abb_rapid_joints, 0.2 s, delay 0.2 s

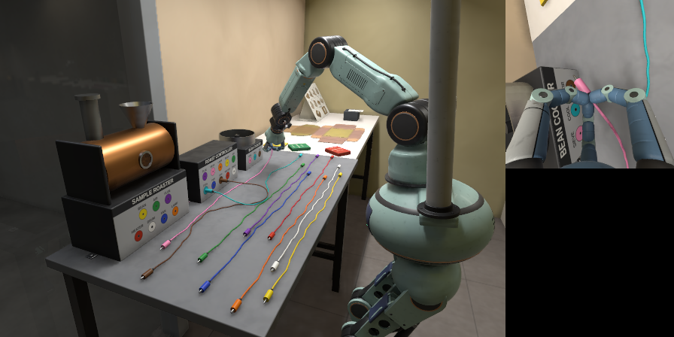R joints 28 48 87 107 -13 92, 576 -398 80, 37 -50 -78, -51 60 -62, 1, tips 0 -9 130, 8 3 132, -8 2 133. Torso joints 287. Base. Camera 4 1033 534, 40 -85 -34, -91 -42 -1
MoveAbsJ [28.3,48.0,86.7,106.7,-12.9,92.2], vmax, fine, tool0;
g_MoveTo 1.5;
Set_thumb [0.0,-9.1,130.1];
Set_index [8.5,3.0,132.3];
Set_middle [-8.0,1.7,132.6];
Set_torso [287.4];
Set_base [0.0,0.0,0.0];

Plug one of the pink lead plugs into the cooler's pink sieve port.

MoveAbsJ [31.1,41.8,96.7,98.6,0.2,84.2], vmax, fine, tool0;
g_MoveTo 0.0;
Set_thumb [0.0,-5.6,128.1];
Set_index [-1.0,-0.9,125.8];
Set_middle [2.9,-1.2,125.2];
